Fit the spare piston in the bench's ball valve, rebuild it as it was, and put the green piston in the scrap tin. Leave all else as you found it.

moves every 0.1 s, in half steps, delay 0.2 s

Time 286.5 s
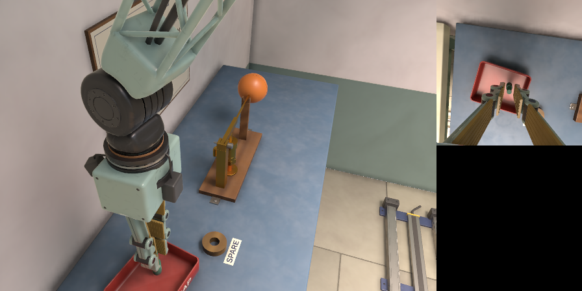C538 R472642352500600500532500595024e537467314

R509436495500500500540
R524428486500500500540
R539434478500500498540
R543446476500500498540
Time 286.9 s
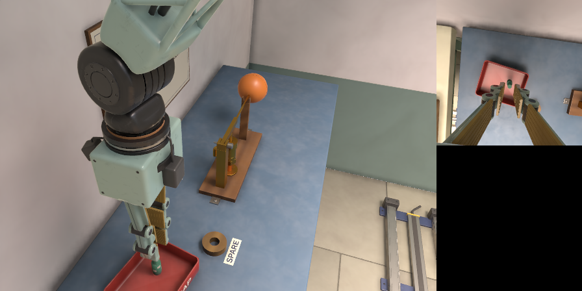C538 R473632351500600500532500595024e541461311

R537458479498500498540
R526472484498500498528
R517484490
R507492495
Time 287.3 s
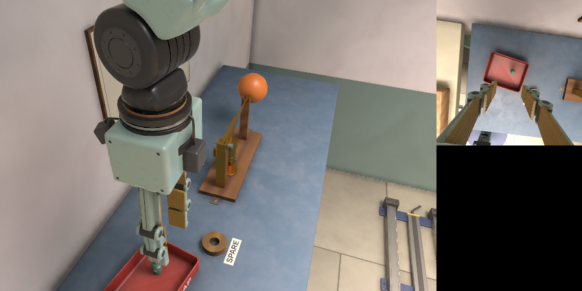C538 R481621347499600501532500595073e550450306

hold
hold
hold
hold
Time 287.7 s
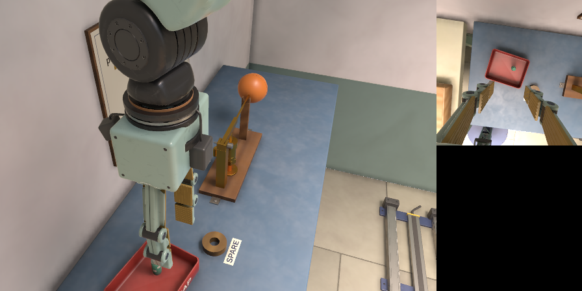C538 R483620346500600500532500595080e552448305

hold
hold
hold
hold
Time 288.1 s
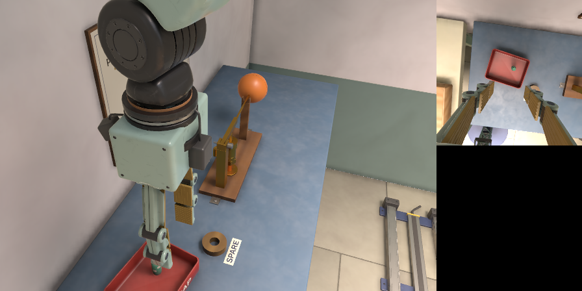C538 R483620346500600500532500595080e551448305

hold
hold
hold
hold
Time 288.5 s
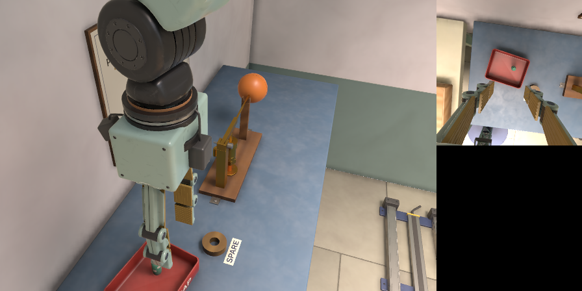C538 R483620346500600500532500595080e551448305

done
